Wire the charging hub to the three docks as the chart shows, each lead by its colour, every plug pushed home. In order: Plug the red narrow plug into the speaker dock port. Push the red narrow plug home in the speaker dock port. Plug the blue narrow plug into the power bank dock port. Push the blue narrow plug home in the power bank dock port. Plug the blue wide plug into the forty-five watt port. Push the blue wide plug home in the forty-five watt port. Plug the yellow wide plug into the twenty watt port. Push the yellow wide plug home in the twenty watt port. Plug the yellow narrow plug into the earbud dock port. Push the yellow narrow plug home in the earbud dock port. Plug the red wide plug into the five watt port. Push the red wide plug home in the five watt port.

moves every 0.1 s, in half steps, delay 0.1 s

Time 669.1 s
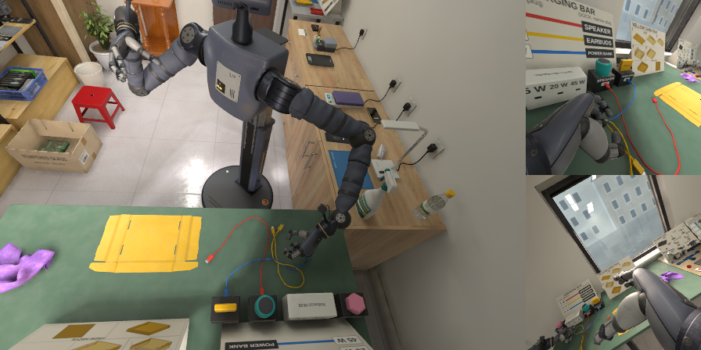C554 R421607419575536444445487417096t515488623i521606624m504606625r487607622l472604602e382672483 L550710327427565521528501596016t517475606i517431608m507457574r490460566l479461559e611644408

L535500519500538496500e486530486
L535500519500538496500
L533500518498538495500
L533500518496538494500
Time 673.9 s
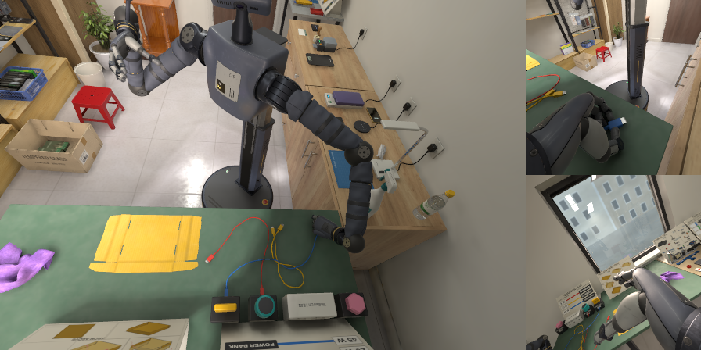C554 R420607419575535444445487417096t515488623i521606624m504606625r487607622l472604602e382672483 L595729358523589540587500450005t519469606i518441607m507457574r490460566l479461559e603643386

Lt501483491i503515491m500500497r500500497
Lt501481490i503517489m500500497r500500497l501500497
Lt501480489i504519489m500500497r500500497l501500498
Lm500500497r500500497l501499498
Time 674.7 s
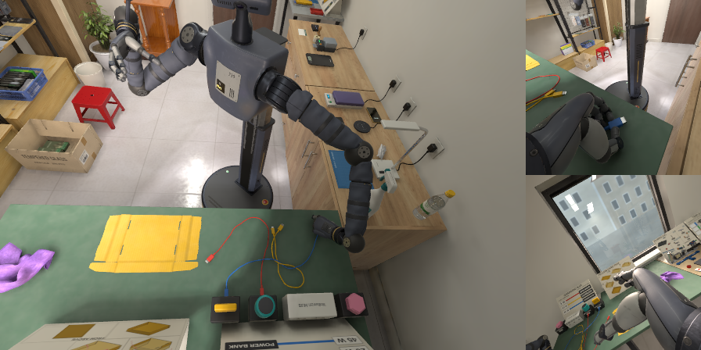C554 R420607419575535444445487417096t515488623i521606624m504606625r487607622l472604602e382672483 L595729359522589540587500450003t519467606i518441607m507457567r490460559l479461554e603643386

L504494502m500500497l500499498
L502482501
L500470500500502500500t501482489i504517489m500499498r499499498l500499498
L499464493506514496500t500486492i503514492
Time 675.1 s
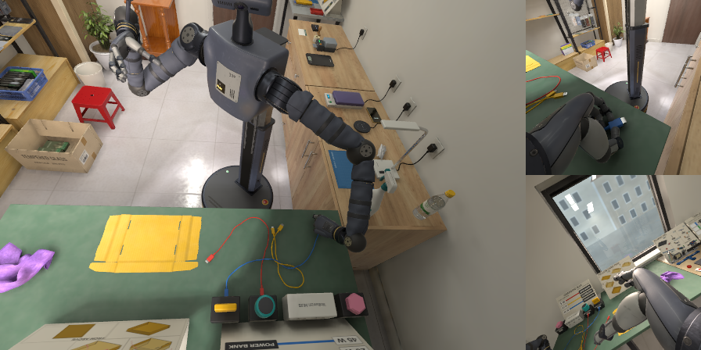C554 R421607418575536444445487417096t515488623i521606624m504606625r487607622l472604602e382672483 L596727359522589540587500450003t519467607i518441608m507457564r490459557l478459552e604642387

L497466486509528493500t499491495i502509495m500499498
L497476477512532492500m500499499r500498499l500499499e475486457
L497484475512530492500
L500486470508528490500
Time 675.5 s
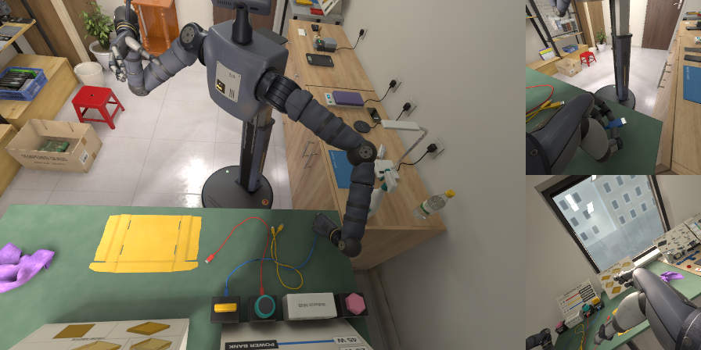C554 R420607418575536444445487417096t515488623i521606624m504606625r487607622l472604602e382672483 L595720354536584540574501432004t518467606i519441608m507455562r490457555l478458550e599637379

L500490470508530490500
L498494469508532490500
L496494464506534490500t501489494i502511493l500500501e469534476
L497496462507534488500t501487493i502513492e466524473
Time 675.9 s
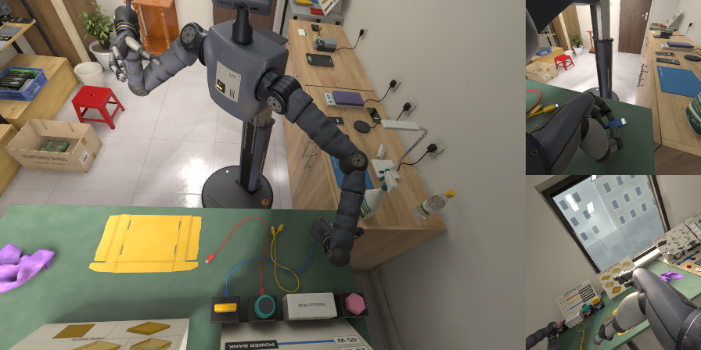C554 R421607419575536444445487417096t515488623i521606624m504606625r487607622l472604602e382672483 L596718348549579536558500419004t518467606i519441608m507455562r490457555l478458550e595644376

L495498461507536488500t501490495i502510494e464518472
L495496461505536489500i502511493e466504466
L495496461503536488500t501487493i503513492l501500500e469494470
L492496462503536488500t500490495i501510494e471496475
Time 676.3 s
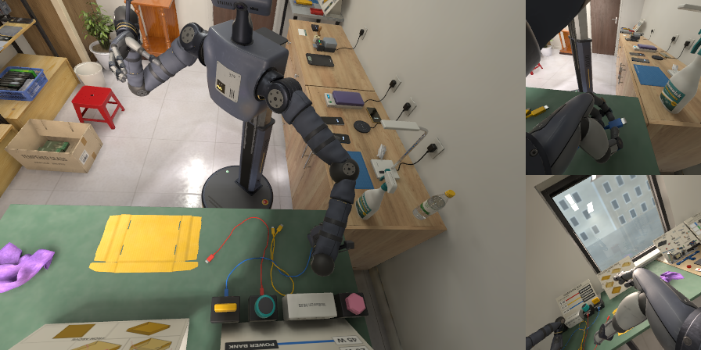C554 R421607419575536444445487417096t515488623i521606624m504606625r487607622l472604602e382672483 L596717339564573524535500406004t518467606i518441608m507455562r490457555l478458551e588647369

L489496463502536490500t500491496e474500478
L487496464501536492500e479498483
L484496465501538492500e482500486
L482496464499538493500
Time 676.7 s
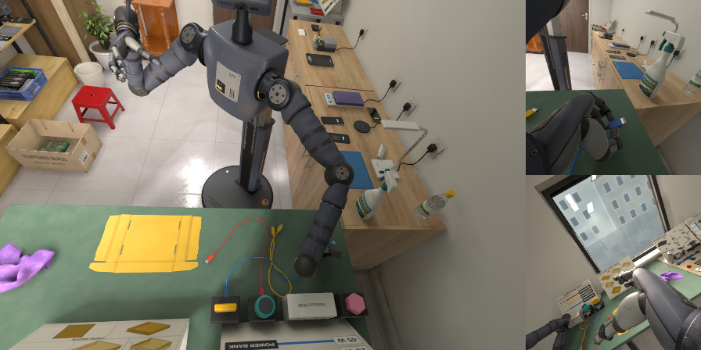C554 R421607419575536444445487417096t515488623i521606624m504606625r487607622l472604602e382672483 L594716329574567503504501400004t518467607i518441608m507455562r490457555l478458551e581647363

L480494465499538493500
L479494467500538496500
L476496470499538497500
L473494471499536497500
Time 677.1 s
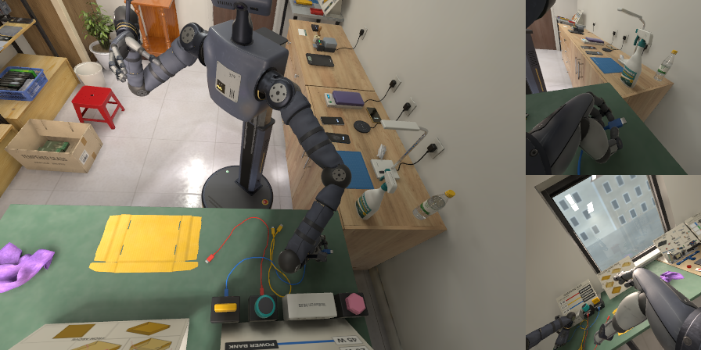C554 R421607419575536444445487417096t515488623i521606624m504606625r487607622l472604602e382672483 L590715321575565484479500402004t518467607i518441608m507455562r490457555l478458551e579647362

L470494472499536497500
L470494474500538500500
L469494476500538500500
L467492480500538500500
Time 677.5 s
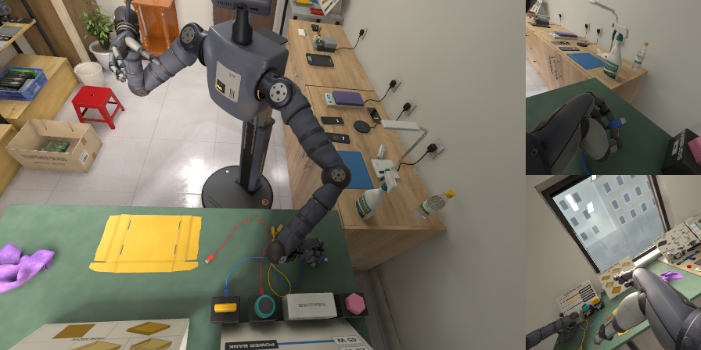C554 R421607419575536444445487417096t515488623i521606624m504606625r487607622l472604602e382672483 L582714314566564461449500414004t518467607i518441608m507455562r490457555l478458551e579646361

L464492483501538503500
L464494487503538503500
L463494495503536503500
L461494501505536504500
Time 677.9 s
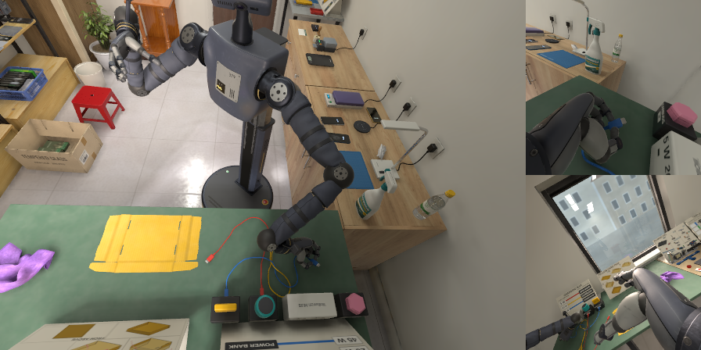C554 R421607419575536444445487417096t515488623i521606624m504606625r487607622l472604602e382672483 L575712311553566447429500430004t518467607i518441608m507455562r490457555l478458551e580644362

L461494505505538504500
L462494512505538504500
L464496518507536505500
L466496518507536503500
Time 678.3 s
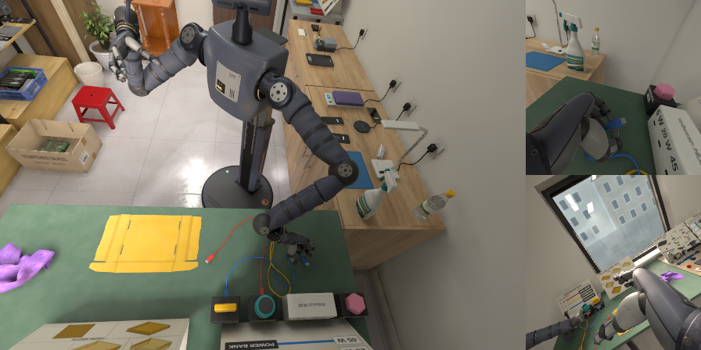C554 R421607419575536444445487417096t515488623i521606624m504606625r487607622l472604602e382672483 L565711312534569436412500453004t518467607i518441608m507455562r490457555l478458551e583641363

L464498518507536503500
L466502514509536504500
L472510504510534502500
L483514495508530501500
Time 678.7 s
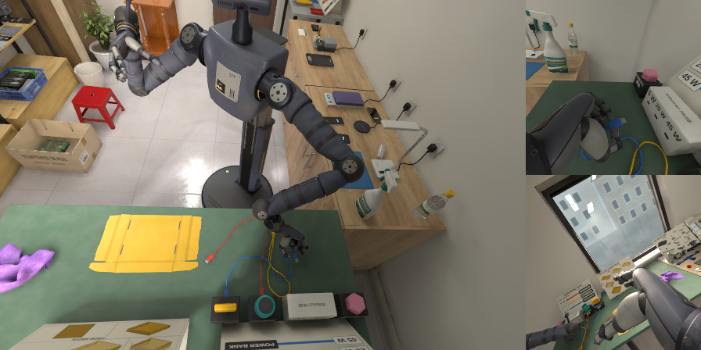C554 R421607419575536444445487417096t515488623i521606624m504606625r487607622l472604602e382672483 L557712315514574435402500478004t518467607i518441608m507455562r490457555l478458551e586638365

L490512492506522500500
L499508493504514502500
L502504496
hold
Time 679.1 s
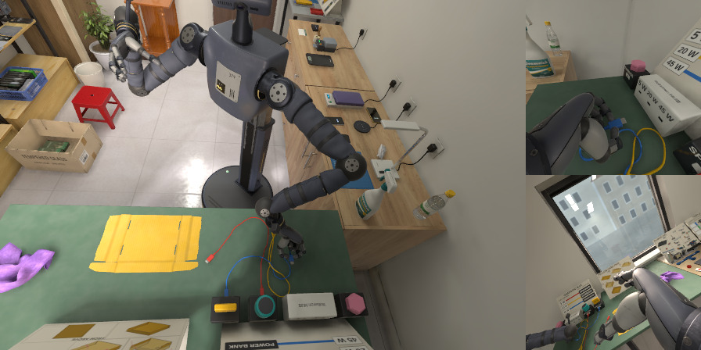C554 R421607419575536444445487417096t515488623i521606624m504606625r487607622l472604602e382672483 L555714314505577436400500493004t518467607i518441608m507455562r490457555l478458551e588637366

hold
L500508478506500500500
L501518457515500500500
L501526435523500501500
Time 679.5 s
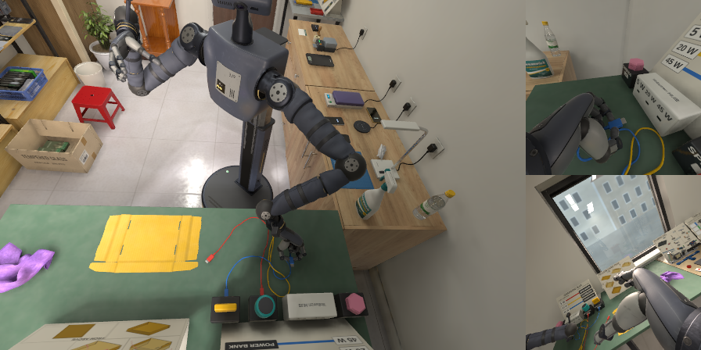C554 R421607419575536444445487417096t515488623i521606624m504606625r487607622l472604602e382672483 L555715310504579439400500493004t518467607i518441608m507455562r490457555l478458551e588637365

L500526422527500503500
L501516435521500502500t502490495
L503504458513500501500t502488494i503512493
L501498481506500500500t502486492i503514491
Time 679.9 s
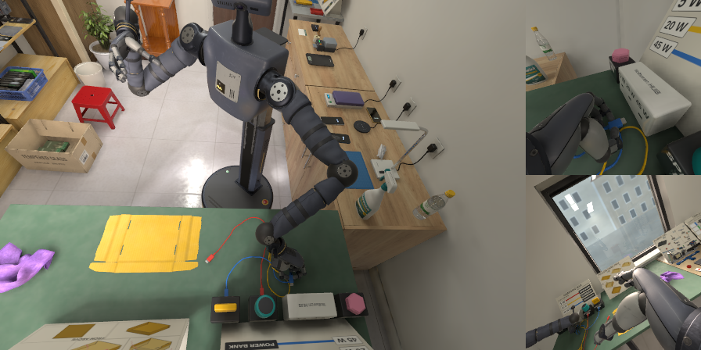C554 R421608418575536444445487417096t515488623i521606624m504606625r487607622l472604602e382672483 L555721297503588453400500493004t518467607i518441608m507455562r490457555l478458551e582641362

Lt501490495i502510494
Li500510495
L500500500t500490496
Lt500490495
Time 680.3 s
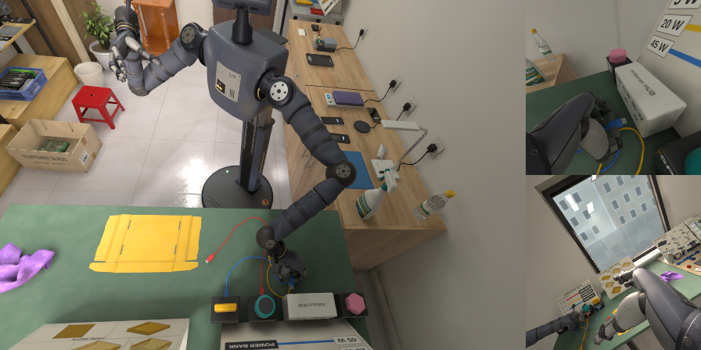C554 R421607419575536444445487417096t515488623i521606624m504606625r487607622l472604602e382672483 L555720295503589455400500493004t518467606i519441608m507455562r490457555l478458551e581642361

hold
hold
L501500492
L503500482
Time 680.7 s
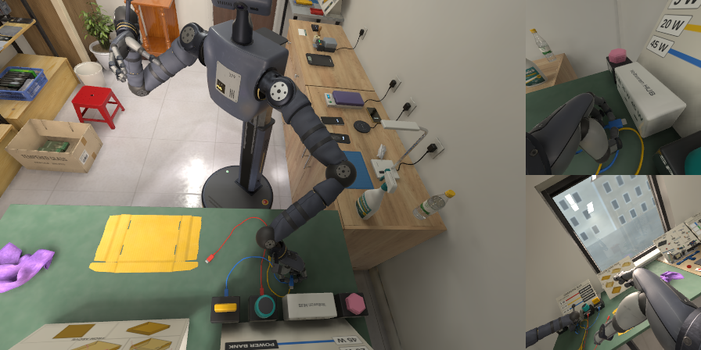C554 R421607419575536444445487417096t515488623i521606624m504606625r487607622l472604602e382672483 L556720295503589455400500493004t517467606i519441608m507455562r490457555l478458551e581642361

L502500479
L501500481
L501498487
L499498491
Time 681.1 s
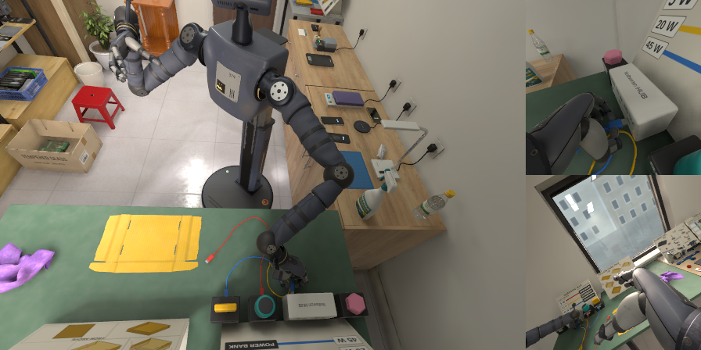C554 R421607419575536444445487417096t515488623i521606624m504606625r487607622l472604602e382672483 L556720291503589455400500493004t517467606i519441608m507455562r490457555l478458551e580643361

L497500492
L495500491
L499500493
L501500492t501489495i501512494
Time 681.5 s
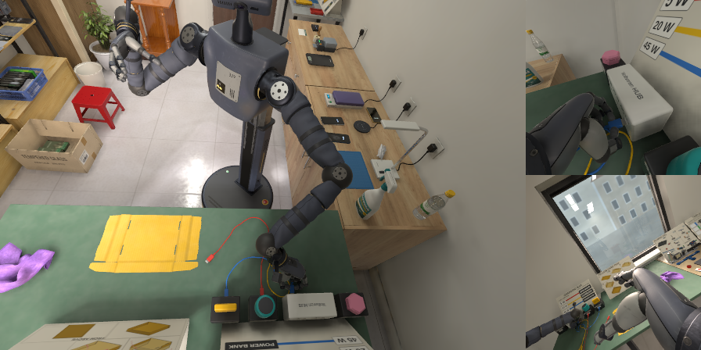C554 R421607419575536444445487417096t515488623i521606624m504606625r487607622l472604602e382672483 L556720290503589455400500493004t517467606i519440609m507455562r490457555l478458551e578643360

L500500489t502487493i502514492
L498500488t503485492i503516490
L500500489t503483491i503518489
L500502489t504481490i503519487
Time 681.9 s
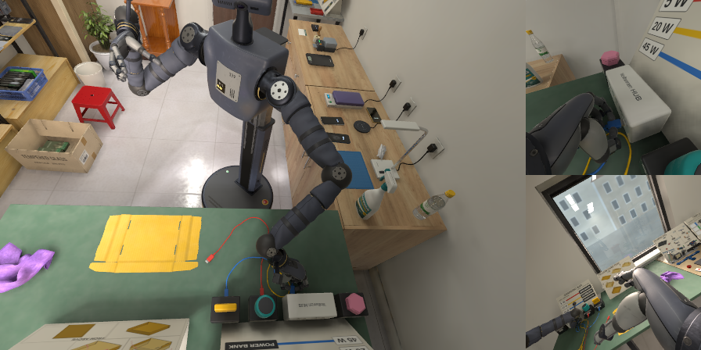C554 R421607419575536444445487417096t515488623i521606624m504606625r487607622l472604602e382672483 L556720289503589454400500493004t515466606i518440609m507455562r490457555l478458551e578644360

L499502487t505480488i505521485
L497502486
hold
L499502487500500500500
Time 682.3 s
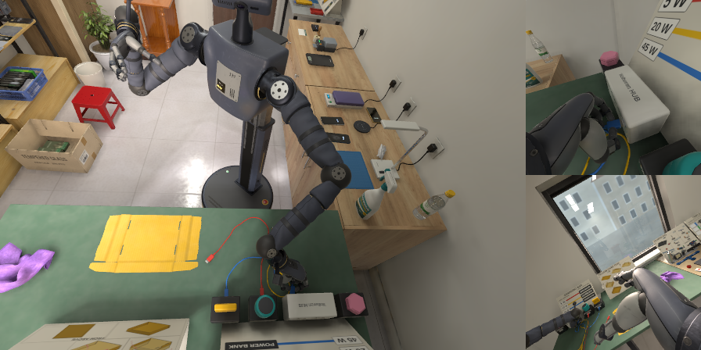C554 R421607419575535444445486417096t515488623i521606624m504606625r487607622l472604602e382672483 L556720288504589455400500493004t515466606i518440609m507455562r490457555l478458551e577644360

hold
L498502488
hold
hold
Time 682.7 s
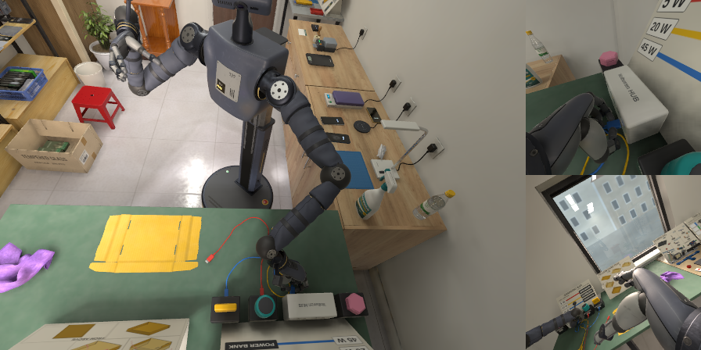C554 R421607419575535444445487417096t515488623i521606624m504606625r487607622l472604602e382672483 L556720288504589455400500492004t515466606i518440609m507455562r490457555l478458551e577644360

L500500496t505482490i504519487m500500501r500501501
L500500500t504490496i502510493m500501505r500502504l501502502
L500502500t503501500i500499498m499501510r500502508l501501505
L500502500t502505502i499495499r500501506l501502505
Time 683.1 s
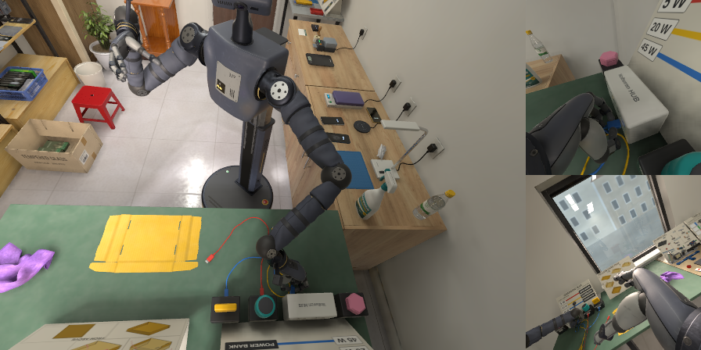C554 R421607419575536444445487417096t515488623i521606624m504606625r487607622l472604602e382672483 L556720288503589454400500493003t515466606i518440609m507456565r490458558l478459552e578644360

L501502503t502506502i499495499m500500503
L500504506t501505501i499496500m500500502r500500502l500500502
L499504508t501501499i500499500m500500502r500500502l500500502
L498504506t500499499r500500502
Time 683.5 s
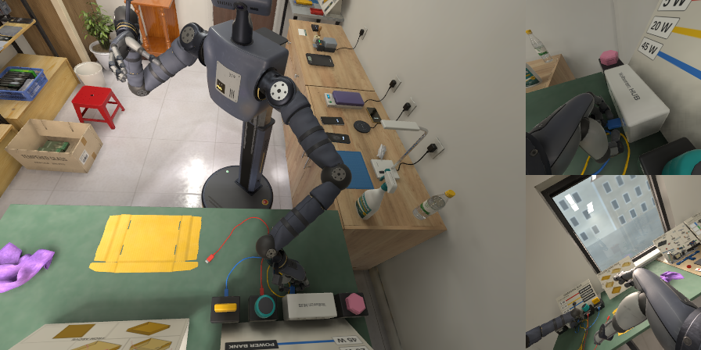C554 R421607419575536444445487417096t515488623i521606624m504606625r487607622l472604602e382672483 L556721288503589455400500493012t517472607i517434608m506456572r490459564l479460557e578644360

Lm500500502l500500502
Lr500501501
Lr500501501l500500501
Ll500501501
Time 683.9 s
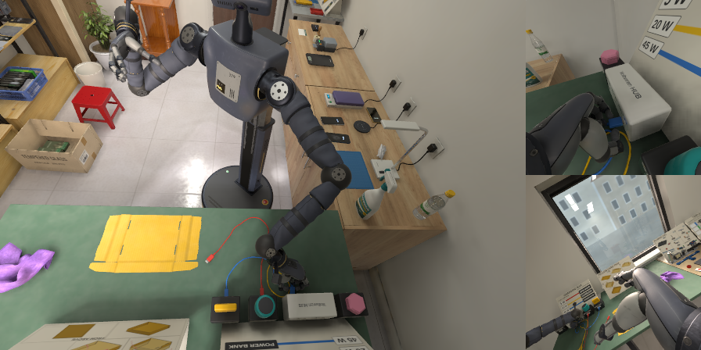C554 R421607419575536444445487417096t515488623i521606624m504606625r487607622l472604602e382672483 L556721289504589455400500493010t517471606i518435608m506457574r490460566l478460559e578644360

hold
Lt500496500i500504500
Lt500495500i500505500
Li500505500
Li500500499
L499500502t500501500i500501500
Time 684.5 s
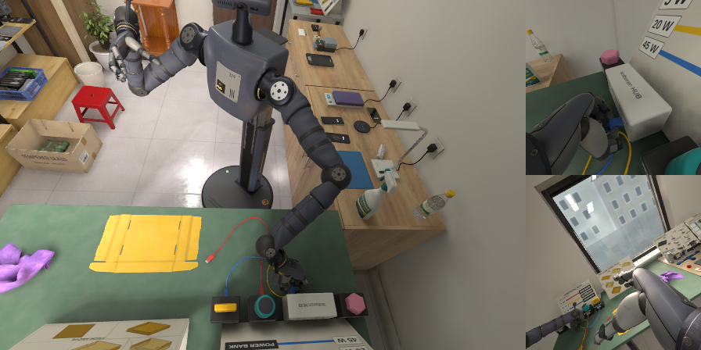C554 R421607419575536444445487417096t515488623i521606624m504606625r487607622l472604602e382672483 L556721289504589455400500492005t517467607i518438608m506457574r490460566l478461560e578644360

Lt501496496i502508496m500500499r500500499l501500499
Lt502488493i503516492m500500497r500500497l501500497
Lt502481489i504520488
Lm500500497r500500497l501500497
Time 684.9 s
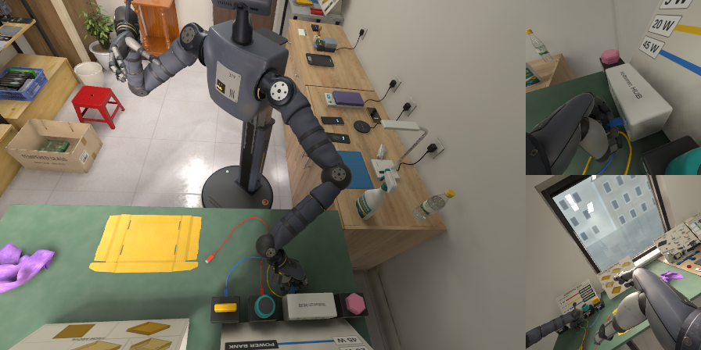C554 R421607419575536444445487417096t515488623i521606624m504606625r487607622l472604602e382672483 L556721289503589455400500493003t518466605i518440607m506457573r490460565l479461559e578644360

Li504519488m500500497r500500497l501499497
Lt502481489m500500497
Li504520488m500500497r500500497l500500498
L501500498m500500497l500500498
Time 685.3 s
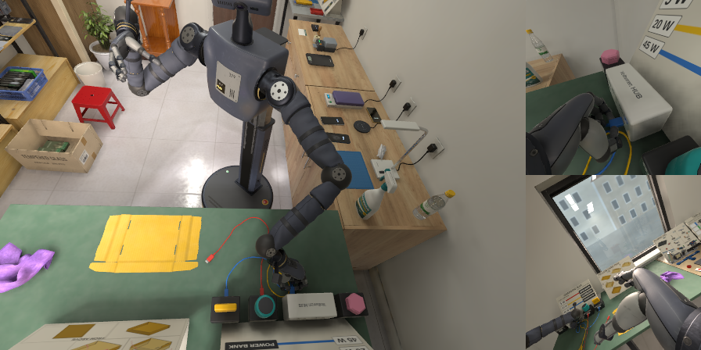C554 R421607419575536444445487417096t515488623i521606624m504606625r487607622l472604602e382672483 L556721289503589455400500493002t518466606i518440608m506456569r490460561l479460555e578644360

L500500496t502481488i504520487m500500497r500499497l500500498
L499498493
L500498494t502480488i504520487m500500497l500499499
L501496492
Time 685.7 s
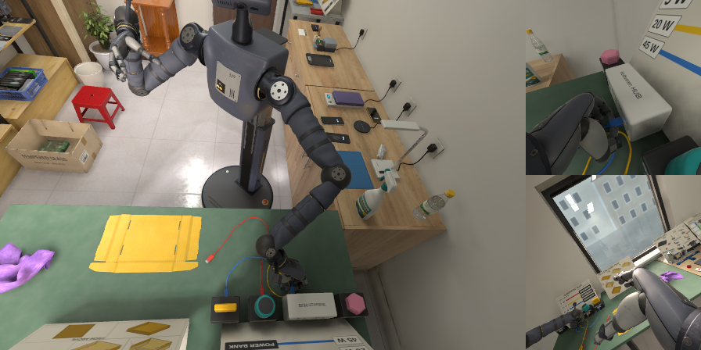C554 R421607419575536444445487417096t515488623i521606624m504606625r487607622l472604602e382672483 L556721289503589455400500493002t517466606i518441608m506456565r490459558l479460552e578644360

L498496490m500499498r499499499l500499499
L496496490
L498498488
L503500488m500499500r500499499l500499499
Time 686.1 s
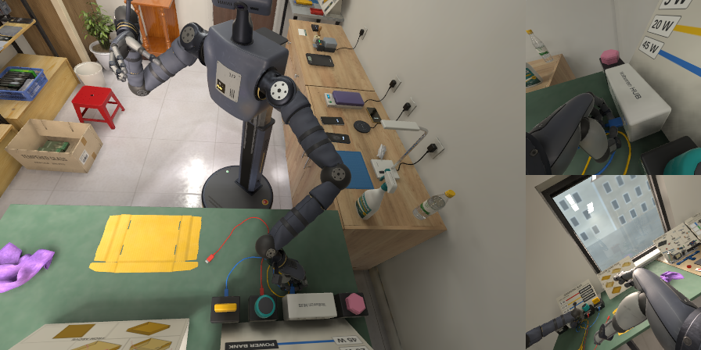C554 R421607419575536444445487417096t515488623i521606624m504606625r487607622l472604602e382672483 L556721289504589455400500492002t516465606i518440608m506456563r490459557l478459552e577644360

L499500487
L496500483
L499498482
L501498483
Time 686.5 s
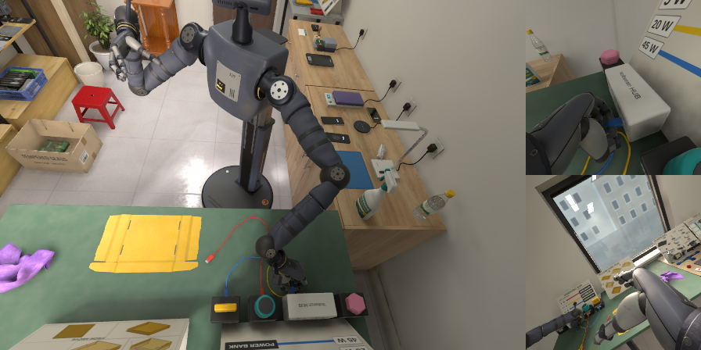C554 R421607419575535444445486417096t515488623i521606624m504606625r487607622l472604602e382672483 L556721288504589455400500492002t516465606i518440608m506455563r490458556l478458551e577645359

hold
hold
hold
L500496485
L499494482
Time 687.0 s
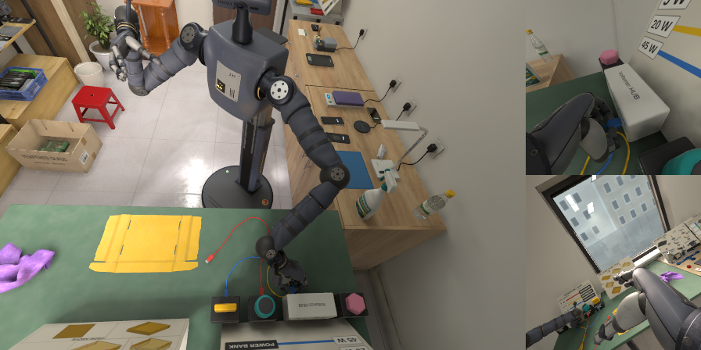C554 R421607419575535444445486417096t515488623i521606624m504606625r487607622l472604602e382672483 L556721288503589455400500492002t515465605i518440608m506455563r490458556l478458551e577645359

L497494481
L494496482
L496500483
L499502482
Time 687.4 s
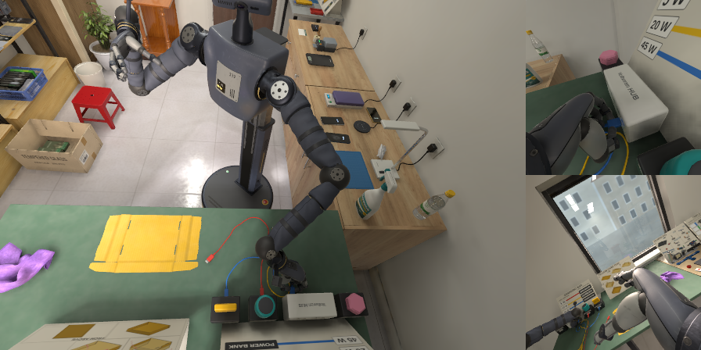C554 R421607419575536444445486417096t515488623i521606624m504606625r487607622l472604602e382672483 L556721288504589455400500492002t514465605i518440608m506455563r490458556l478458551e577645359

L497502481
L494502482
L496500483
L498498484
